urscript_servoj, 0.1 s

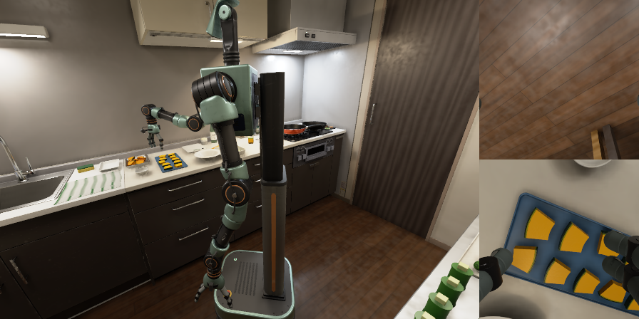R joints 52 4 59 2 -110 22, 652 -273 1022, 1 -1 -100, 91 -41 2, 75, tips 0 -48 146, 12 44 147, -12 44 147. L joints -17 6 43 -1 -20 1, 139 316 504, 10 9 -99, -99 4 -9, 126, tips 0 75 145, 12 -74 147, -12 -74 147. Torso joints 796. Base. Camera -116 834 1359, 18 -92 -36, -98 -17 -6
servoj([0.9075, 0.0671, 1.0291, 0.0387, -1.9208, 0.3832]) # right
rq_move(104) # right
set_thumb([0.000, -0.048, 0.146]) # right
set_index([0.012, 0.044, 0.147]) # right
set_middle([-0.012, 0.044, 0.147]) # right
servoj([-0.3004, 0.0982, 0.7506, -0.0092, -0.3523, 0.0109]) # left
rq_move(0) # left
set_thumb([0.000, 0.075, 0.145]) # left
set_index([0.012, -0.074, 0.147]) # left
set_middle([-0.012, -0.074, 0.147]) # left
set_torso([0.796])
set_base([0.000, 0.000, 0.0000])

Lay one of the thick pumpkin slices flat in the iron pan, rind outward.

servoj([0.8079, 0.1951, 1.0999, 0.1563, -1.8926, 0.5374]) # right
rq_move(127) # right
set_thumb([0.000, -0.040, 0.146]) # right
set_index([0.012, 0.039, 0.147]) # right
set_middle([-0.012, 0.039, 0.147]) # right
set_base([0.000, 0.000, 0.0001])
